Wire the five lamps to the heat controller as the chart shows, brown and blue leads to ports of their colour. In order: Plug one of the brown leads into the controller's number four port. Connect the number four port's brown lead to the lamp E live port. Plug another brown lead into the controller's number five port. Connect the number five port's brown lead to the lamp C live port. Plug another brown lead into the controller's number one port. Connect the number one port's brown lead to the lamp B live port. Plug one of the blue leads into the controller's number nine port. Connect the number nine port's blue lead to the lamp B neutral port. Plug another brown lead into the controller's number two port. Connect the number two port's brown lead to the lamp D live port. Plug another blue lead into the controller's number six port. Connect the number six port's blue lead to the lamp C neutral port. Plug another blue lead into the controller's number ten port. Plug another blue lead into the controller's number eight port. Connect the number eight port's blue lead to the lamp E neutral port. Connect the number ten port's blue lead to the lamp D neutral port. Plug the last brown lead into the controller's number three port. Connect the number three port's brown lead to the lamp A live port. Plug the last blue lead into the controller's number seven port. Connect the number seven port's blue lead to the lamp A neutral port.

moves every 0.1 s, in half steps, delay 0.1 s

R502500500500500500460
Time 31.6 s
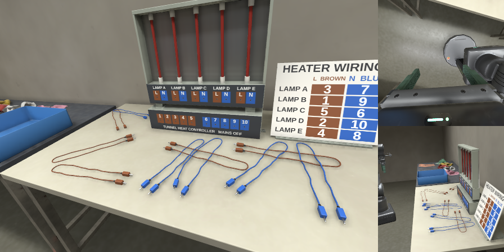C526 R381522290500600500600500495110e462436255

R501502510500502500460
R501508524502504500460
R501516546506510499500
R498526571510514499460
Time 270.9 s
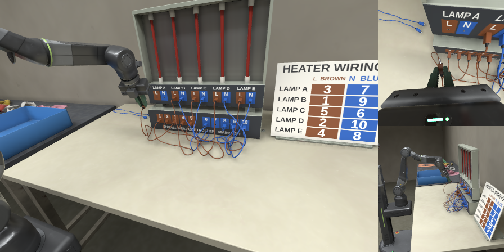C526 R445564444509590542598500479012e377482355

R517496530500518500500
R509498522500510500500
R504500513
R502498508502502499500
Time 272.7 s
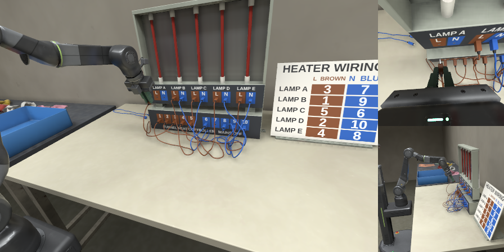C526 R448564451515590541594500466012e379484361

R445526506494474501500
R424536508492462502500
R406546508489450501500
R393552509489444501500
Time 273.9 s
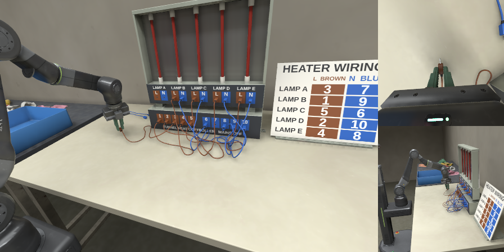C526 R403600455486597518579500562012e374490377

R507516492
R504508494500498500515
hold
hold
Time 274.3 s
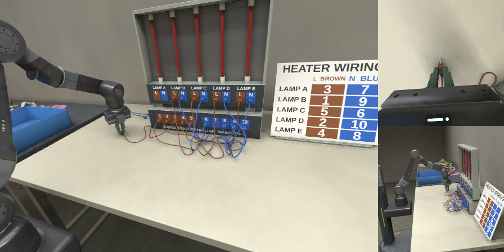C526 R404602454485597517577500564012e374491378

hold
hold
hold
hold
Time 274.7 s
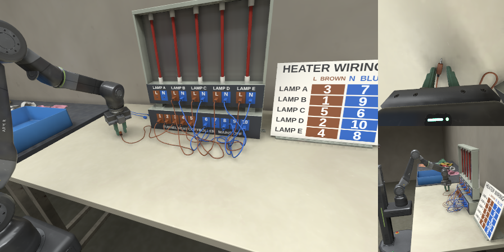C526 R404603454485597517577501564027e374491379

hold
R499498498505508502500
R497498499512516506500
R495498498517526512500
R494498496522532514500
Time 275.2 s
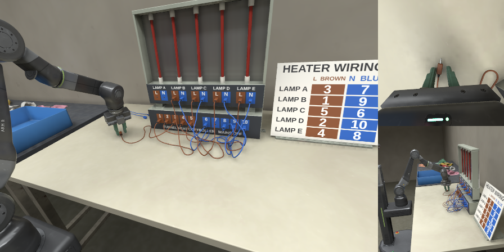C526 R404603454484596524582500557027e375489376

R496498495519526511500
R496498497512518507473
hold
hold
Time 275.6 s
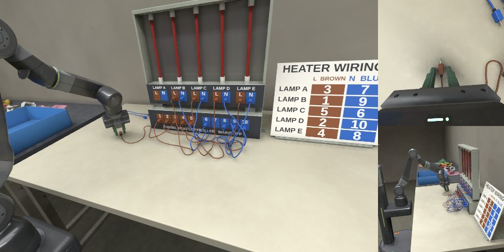C526 R403603453482591538591500542027e375488372

hold
R499500498
hold
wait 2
R499490498
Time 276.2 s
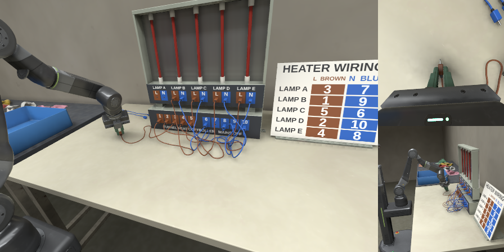C526 R403603454482591538591500542012e375488372

R499478498500502500500
R502458499502504499500
R506440499502508499500
R521426497500514500500
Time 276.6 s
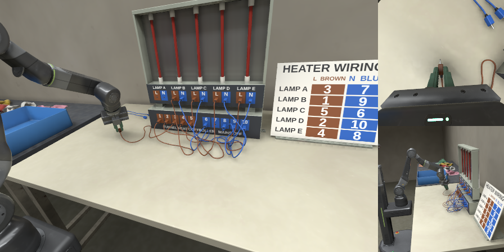C526 R403594454484590539592500538012e373485367

R537418493500524500500
R558422487501534502500
R577430481503542501500
R591440476502546499500
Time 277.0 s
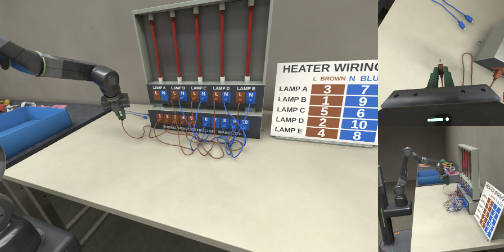C526 R414579452491590542598501519012e372482360

R598448473500546500500
R599452475500544500500
R593456477502542499500
R578466491501536497500
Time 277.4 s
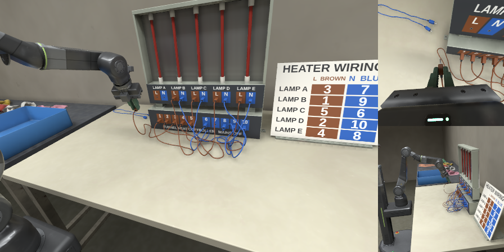C526 R435568446506590543599501484012e374481356

R561476506499528498500
R539486517499516498500
R523492520502508499500
R510496517502504499500
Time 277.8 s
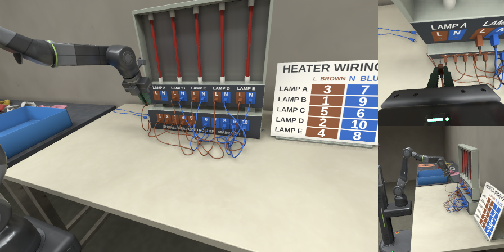C526 R447563448514590541594500467012e378483359

R504498513500502500500
R500498509
R499498503
R500498500
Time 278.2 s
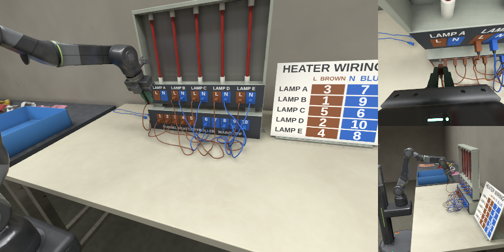C526 R449563451515590541594500465012e379484361

hold
hold
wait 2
R504498518497502499500
R511500537494502501500
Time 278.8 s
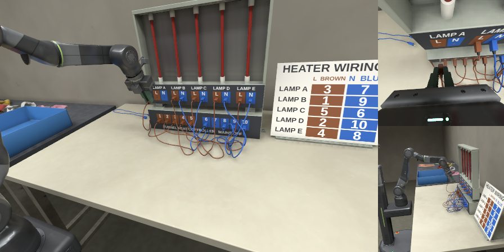C526 R449563452515590541594500465012e380485363

R512502539
R510498531
R508496521
R505498515
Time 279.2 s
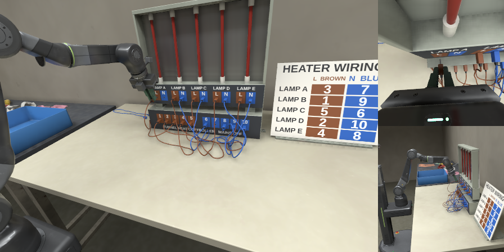C526 R452563460515591538594500465012e383489370

R503498510
R502500508
hold
R500500504
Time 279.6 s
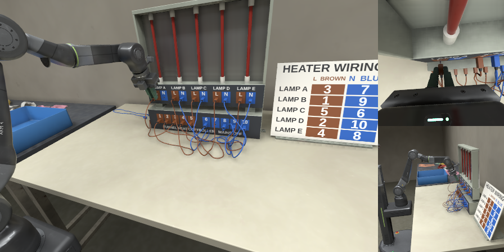C526 R453563461515591538593500465012e384489371

hold
hold
R501500506
R503500512
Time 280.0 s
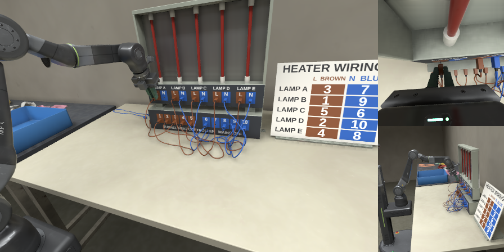C526 R453563462515591538593500464012e384489371

R506500517
R507500523
R506500522
hold
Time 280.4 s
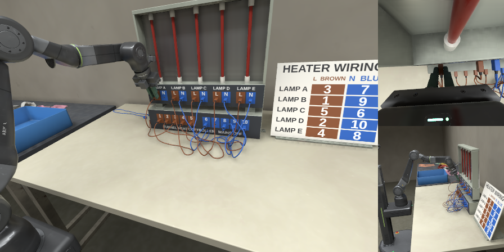C526 R453563463514592536594500465012e385491374

hold
R501500506504500498500
R499498498502500499500
hold
R497498499
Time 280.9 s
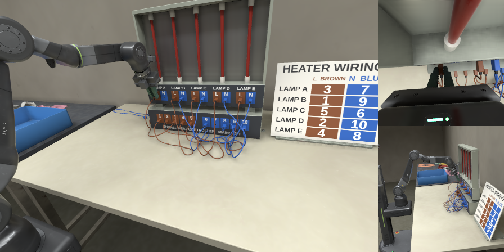C526 R453563463514592536593500465012e385491373

R497498499
hold
hold
R497498499500500500515
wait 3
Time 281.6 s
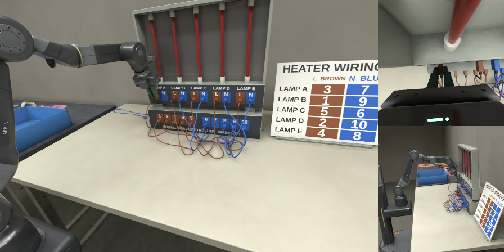C526 R453563463514592536593500464012e385491373

hold
hold
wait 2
R497492490
R493486481500502500500
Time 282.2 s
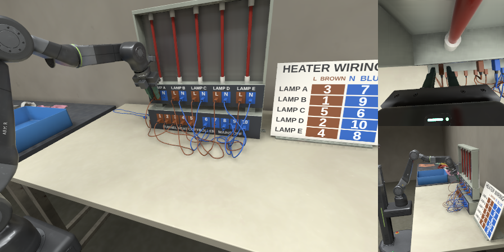C526 R453563463514592536593500464027e385491373

R486478471500506500500
R479472470500512500505
R470476488500526500500
R465486510502540499500
